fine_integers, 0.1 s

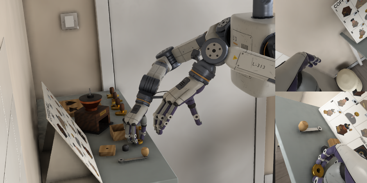R 514 -110 16, 0 0 -100, 82 57 0, 28, tips 15 23 125, 24 66 126, 6 67 125, -10 40 65, -21 39 58. L 501 382 271, 0 0 -100, -100 0 0, 96, tips 15 12 123, 21 -106 124, 4 -106 125, -13 -107 122, -28 -104 102. Camera 842 1465 747, -20 -93 -31, -97 23 -6
51427,-11044,1636,-14534,-27841,19,2771,1475,2337,12450,2413,6553,12567,630,6662,12541,-981,4038,6483,-2147,3898,5834,50100,38173,27062,22214,-22208,0,9600,1503,1196,12309,2110,-10564,12424,396,-10617,12530,-1255,-10691,12154,-2815,-10437,10222

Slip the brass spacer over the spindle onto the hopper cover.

51655,-11374,4236,-14534,-27851,6,1182,1565,3567,12160,2310,5974,12387,630,6206,12346,-981,4038,6183,-2034,3895,5632,50089,38175,27083,22215,-22209,7,9600,1501,1196,12309,2112,-10564,12424,396,-10617,12530,-1257,-10691,12154,-2816,-10436,10223
